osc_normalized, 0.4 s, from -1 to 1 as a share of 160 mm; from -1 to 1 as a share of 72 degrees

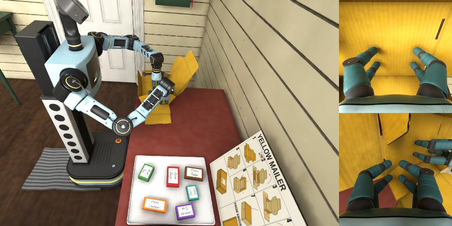R 490 13 833, -4 54 -84, -8 84 54, 14, tips 18 -15 131, 19 15 131, -19 14 131, -19 -15 131. L 447 165 797, 0 0 -100, -9 100 0, 72, tips 19 44 131, 19 -45 131, -19 -44 131, -19 44 131. Base. Camera 438 -902 1594, 8 71 -69, 100 -4 8

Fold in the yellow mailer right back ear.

[0.110, 0.167, -0.085, -0.004, -0.026, -0.007, 0.75, 0.000, 0.000, 0.000, 0.000, 0.000, 0.000, 0.000, 0.008, -0.001, 0.000, 0.000, 0.000, 0.000, 0.000, 0.000, 0.000, 0.000, 0.000, -0.27, 0.000, 0.000, 0.000, 0.000, 0.011, -0.004, 0.000, 0.008, -0.002, 0.000, 0.000, 0.000, 0.000, 0.000, 0.000]
